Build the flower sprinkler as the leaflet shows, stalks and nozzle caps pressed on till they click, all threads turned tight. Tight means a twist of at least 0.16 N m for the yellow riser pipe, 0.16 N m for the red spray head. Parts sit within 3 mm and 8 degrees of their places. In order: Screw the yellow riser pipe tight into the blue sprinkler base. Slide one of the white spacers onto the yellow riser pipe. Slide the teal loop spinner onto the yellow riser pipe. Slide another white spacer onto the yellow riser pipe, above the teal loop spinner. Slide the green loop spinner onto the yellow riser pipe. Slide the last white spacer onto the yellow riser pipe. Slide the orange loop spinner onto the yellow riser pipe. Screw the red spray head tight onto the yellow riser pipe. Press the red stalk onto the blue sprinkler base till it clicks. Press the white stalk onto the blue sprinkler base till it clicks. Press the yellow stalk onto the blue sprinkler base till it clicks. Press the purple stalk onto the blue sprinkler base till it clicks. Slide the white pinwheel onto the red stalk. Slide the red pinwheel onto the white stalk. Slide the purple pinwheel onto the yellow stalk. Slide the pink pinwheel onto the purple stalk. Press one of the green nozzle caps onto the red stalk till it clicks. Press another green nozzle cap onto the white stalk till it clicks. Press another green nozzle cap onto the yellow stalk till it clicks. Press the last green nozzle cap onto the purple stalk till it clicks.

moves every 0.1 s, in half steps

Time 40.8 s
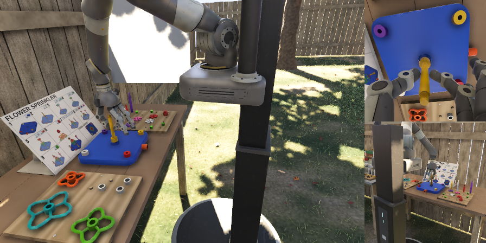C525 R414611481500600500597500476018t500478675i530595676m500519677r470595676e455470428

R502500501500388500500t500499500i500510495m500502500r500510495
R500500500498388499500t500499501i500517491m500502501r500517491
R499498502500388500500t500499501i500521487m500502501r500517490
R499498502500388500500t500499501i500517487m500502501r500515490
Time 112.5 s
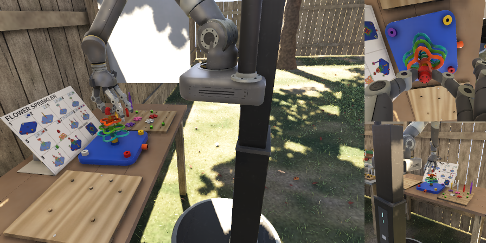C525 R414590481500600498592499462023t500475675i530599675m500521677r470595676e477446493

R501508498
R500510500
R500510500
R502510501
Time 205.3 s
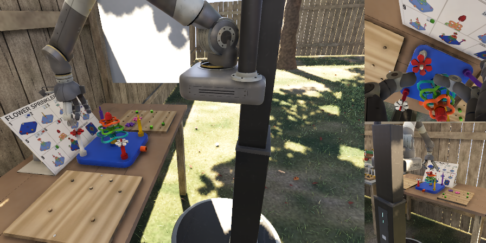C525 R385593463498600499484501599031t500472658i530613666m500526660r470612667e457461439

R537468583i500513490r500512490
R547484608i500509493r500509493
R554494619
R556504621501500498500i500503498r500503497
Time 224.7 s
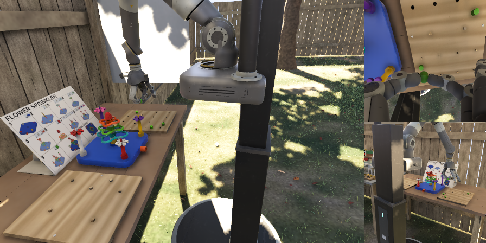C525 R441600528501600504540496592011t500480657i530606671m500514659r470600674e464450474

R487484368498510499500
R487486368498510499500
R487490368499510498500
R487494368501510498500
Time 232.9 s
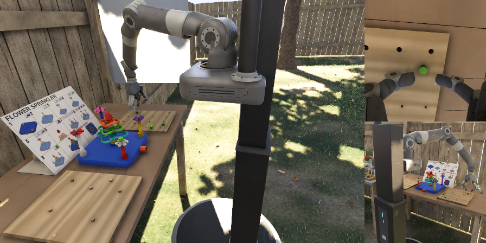C525 R422630583501600503518497598036t500469658i530622659m500529660r470624657e455496514

hold
R499500498
hold
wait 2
R500512500t500505500i500502498m500495501
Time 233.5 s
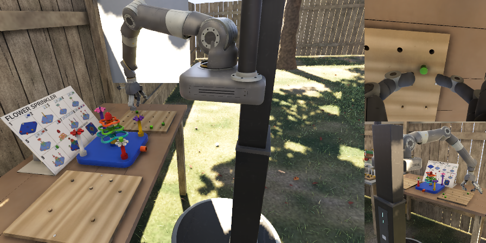C525 R422630583501600503518497598036t500469658i530622659m500529660r470624657e455496513

R501526498
R502532499m500495500
R502530501t500503500i500503497m500494500
R502520501t500503500m500494500
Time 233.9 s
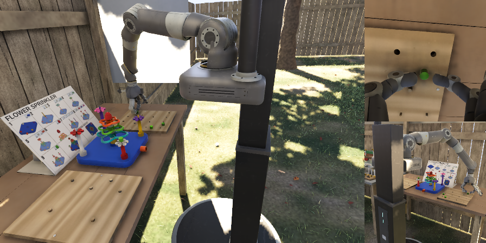C525 R422636583501600503518497598026t500474658i530621660m500523660r470624657e455501515

R500512500m500495500
Rt500503500m500495500
R500502500t500504500m500495500
Rt500504500m500495500
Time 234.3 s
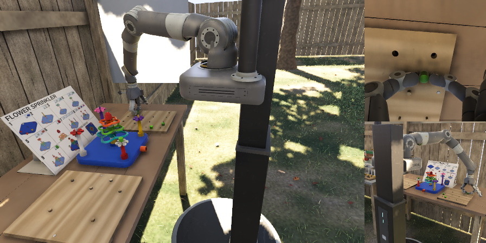C525 R422638583501600503518497598016t500477658i530621661m500517660r470624657e455502515

Rt500501499m500498499
Rt500506496i500502498m500489493r500497503
Rt500513491i500499501m500478485r500493506
Rt500519488i500495504m500471479r500493506
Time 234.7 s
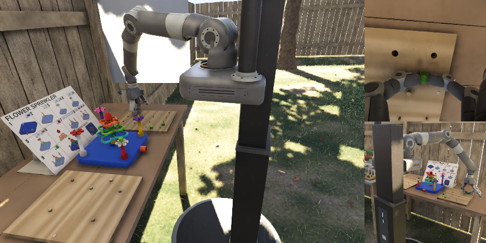C525 R422638583501600503518497598012t500479657i530619662m500514659r470622660e455502515

Rt500518489i500493505m500472481r500492506
R500496500t500518490i500492506m500471481r500492506
R500484500i500492505r500492506
R499464498i500492505r500492505
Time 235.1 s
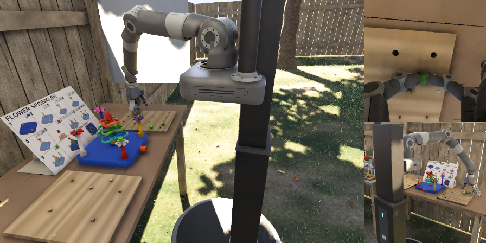C525 R422636583500600503518497598011t500480657i530611668m500514659r470612667e455501515

R497434489500498500500i500494504m500471480r500492505e496450478
R494408476i500493504r500493504
R484396452500494500500r500493504
R478396430501492498500
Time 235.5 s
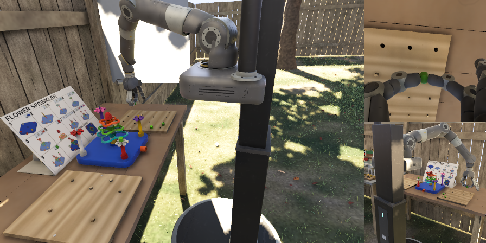C525 R421621579500600504517496599011t500480657i530603673m500514659r470604672e454485507

R471406409499492498500i500497501r500495502
R467420395499490498500
R464436388499488498500i500497501r500496501
R464446382499488498500i500496502r500496502
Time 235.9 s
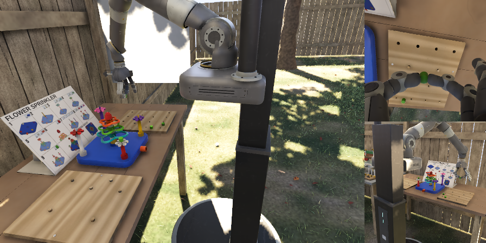C525 R414601559500600504509496599011t500480657i530599674m500514659r470598675e455467489

R463454378499488498500
R462462375498488499500
R460470375498486499500
R460474375499486498500
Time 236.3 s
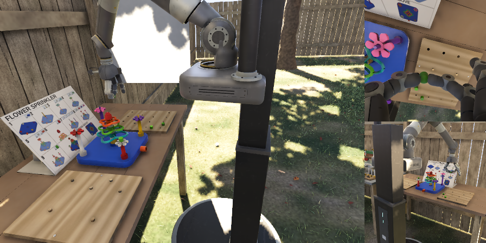C525 R405591528499600504498496600011t500480657i530595676m500514659r470595676e457457471

R460480373499488498500
R460484373500488500500
R460488373500486500500
R460492373498486499500e505502431
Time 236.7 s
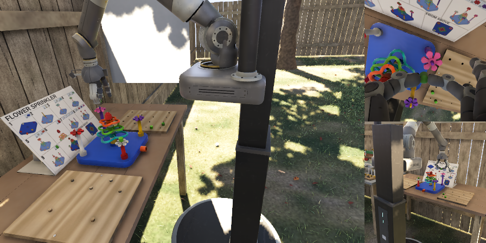C525 R397587504499600504490496599011t500480657i530595676m500514659r470594677e459454455

R460500373498486499500
R460504375500488500500
R461510379500488500500
R466518389498488499500
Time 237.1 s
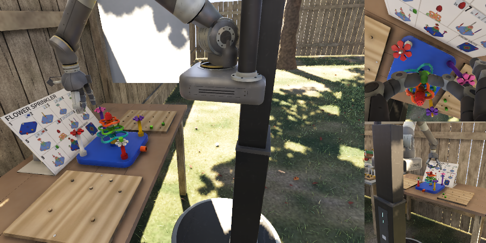C525 R387588472499600504479496598011t500480657i530595676m500514659r470594677e459457441

R475528418498492499500
R484536452499496502500
R493538479499498502500
R499532496
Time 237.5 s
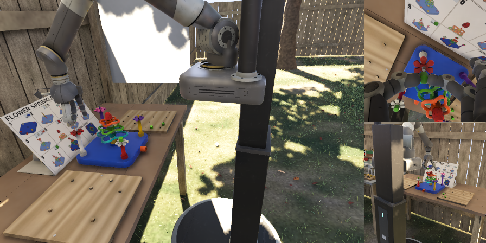C525 R383595459499600504475496597011t500480657i530595676m500514659r470594677e457463435

R501518502
R501506502
hold
hold
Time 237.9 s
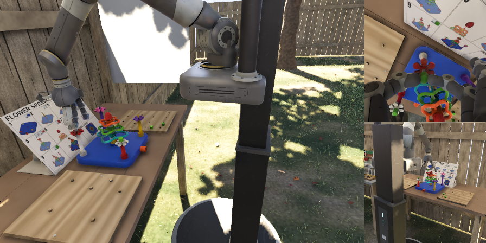C525 R383598459499600504475496597011t500480657i530595676m500514659r470594677e456464436

hold
hold
R501500502
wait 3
R500500500
R500502500
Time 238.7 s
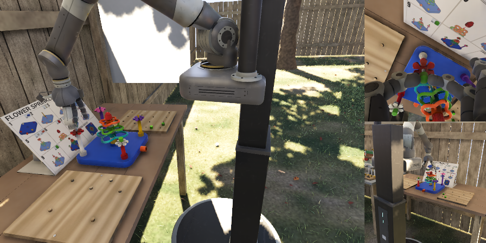C525 R383598460499600504475496597011t500480657i530595676m500514659r470594677e456464436

R500504500
R500506500
R499508502
R499508502
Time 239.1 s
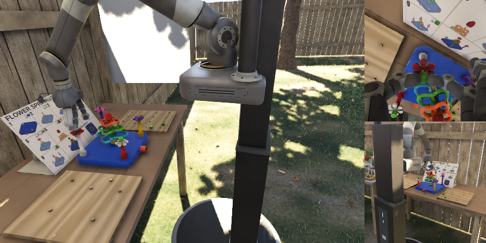C525 R383599460499600504475496597011t500480657i530595676m500514659r470594677e455465436

R500510500
R500510500
R500510500
R500512500
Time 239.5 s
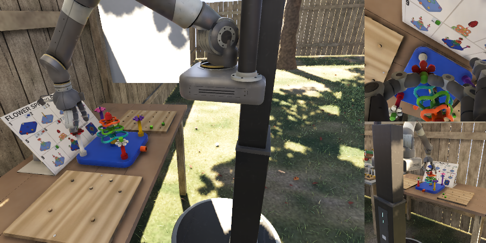C525 R383601460499600504475496597011t500480657i530595676m500514659r470594677e454466436

R500512500
R500512500
R500516500
R500520500
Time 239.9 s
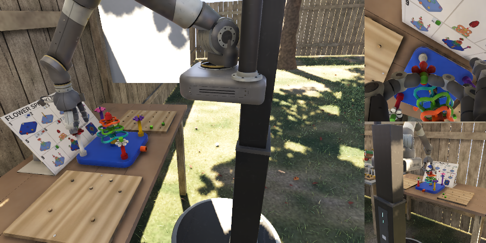C525 R383602460498600504475496597011t500480656i530595676m500514659r470594677e454467436

R500524500
R502528501
R502532501
R502534501
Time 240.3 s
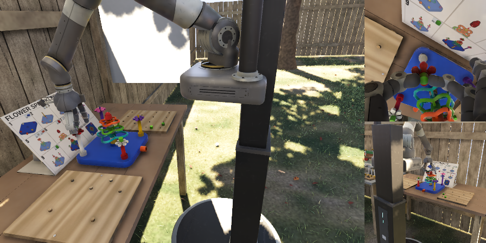C525 R383603460498600503475496597012t500479655i530595676m500514657r470594677e453467436

R498502499
hold
hold
hold
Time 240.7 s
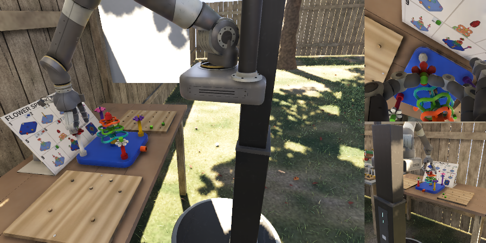C525 R383603460499600504475496597011t500480656i530595676m500514658r470594677e454467436

hold
hold
R500500500
R500496500
hold
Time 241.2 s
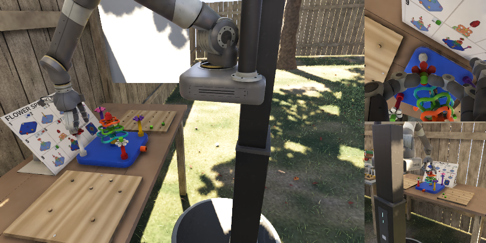C525 R383603460499600504475496597011t500480656i530595676m500514659r470594677e454467436

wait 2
Rt500510495m500484491
R500500500t500500499m500499500
Rt500498500m500501500
R500500500t500497500m500502500
R500488500t500497500m500503500
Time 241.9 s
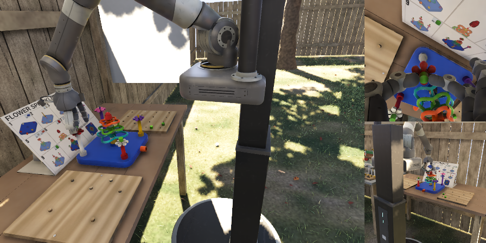C525 R383602459499600504475496597016t500477657i530595676m500516660r470594677e454467436

R502472501t500492501i500508496m500509500r500509496
R502452501t500491501i500517491m500512500r500517491
R505440505t500494501i500517490r500522486
R521448520i500515490r500519487
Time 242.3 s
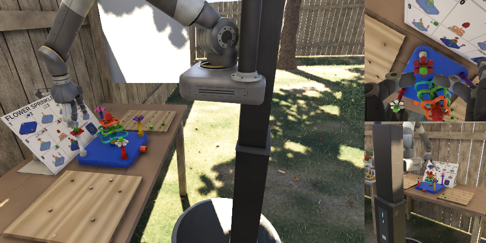C525 R384593460499600504475496597034t500470657i530610669m500527660r470610669e458461436

R540462536500498500500i500511492r500513490
R565474557500496500500i500511491r500508494
R584482573499494498500r500503497
R594490582499494498500r500503497
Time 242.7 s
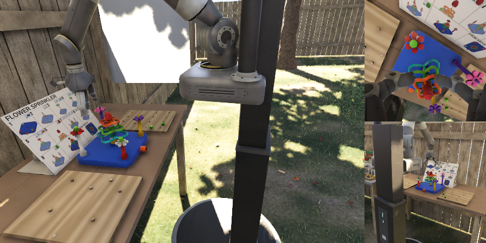C525 R397586472498600503472496596037t500469657i530622659m500528660r470623659e466450443

R595496584501494498500i500502498
R597504583501494498500
R598508581501494498500i500501499
R595512582500496500500
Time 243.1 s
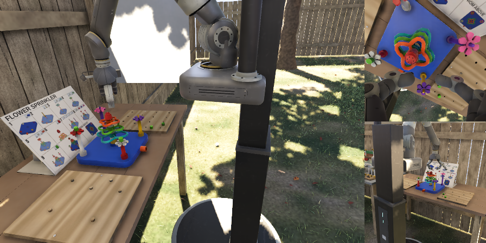C525 R419587490499600503467497594037t500469658i530624657m500528660r470624657e473441455

R593516584500496500500
R594522582501494498500
R594528580501494498500
R588534578501496498500
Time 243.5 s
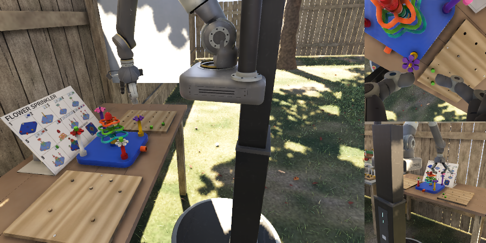C525 R440592508498600503463497593037t500469658i530624657m500529660r470624657e478438469

R587542576500496500500
R584552573500496500500e493522577
R582562570500496500500e482536574
R572578561502496501500e478550587
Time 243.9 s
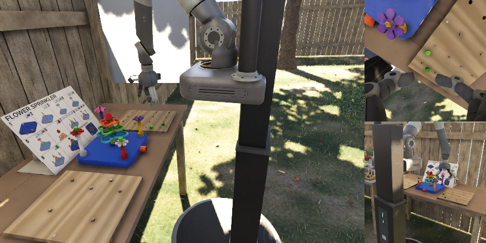C525 R459603525498600502460497592037t500469658i530624657m500529660r470624657e476443487

R560592552502496499500e485562606
R542596536e498568613
R521592520e513568610
R507568506
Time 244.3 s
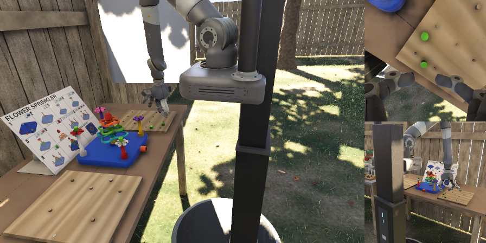C525 R468622533499600503458497591037t500469658i530624657m500529660r470624657e475458511

R500540500
R499518498
hold
hold
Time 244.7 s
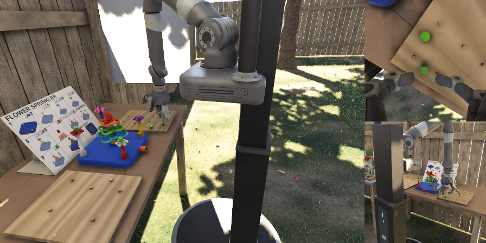C525 R469630533499600503458497591037t500469658i530624657m500529660r470624657e477463517

hold
hold
hold
R498514499t500505500m500495500
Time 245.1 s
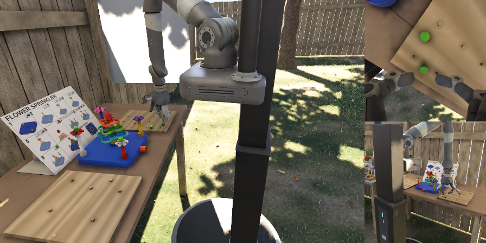C525 R469630533499600503458496591036t500469658i530624657m500528660r470624657e477463517

R498528499
R499532502
R501530502t500503500m500495500
R500520500m500495500
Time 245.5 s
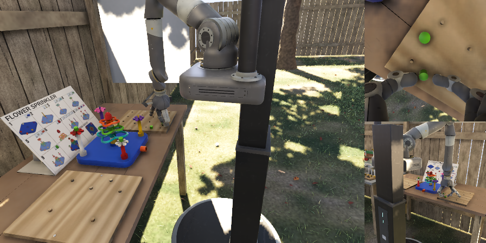C525 R469637533499600503458497591025t500474658i530624657m500522660r470624657e477469523

R500512500t500503500
Rt500503500m500495500
Rt500504500m500495500
Rt500504500
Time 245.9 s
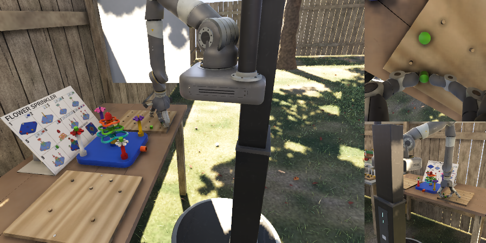C525 R468638533499600503458497591018t500476658i530624657m500517660r470624657e478470524

Rt500504500m500495500
Rt500502498i500499501m500495498r500499501
Rt500509494i500494505m500484490r500494505
Rt500516490i500493506m500474482r500493506
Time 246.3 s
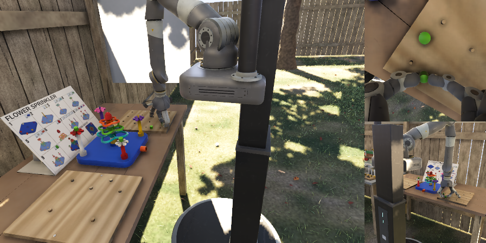C525 R468638533499600503458497591012t500479657i530621660m500514659r470621660e478470524

Rt500518489i500492506m500472480r500492506
R500498500t500519489i500492506m500472481r500492506
R500488500t500519490i500492506r500492506
R501472498i500492505m500471481r500492505
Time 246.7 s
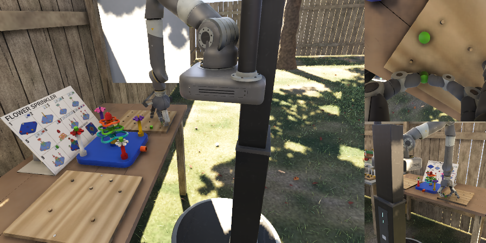C525 R468636533499600503458497591011t500480657i530612667m500514659r470612667e478469524

R497444495i500492505r500492505
R492420490i500492505r500492505
R480404474i500492505r500492505
R468398458500502500500i500492505r500492505e490418377
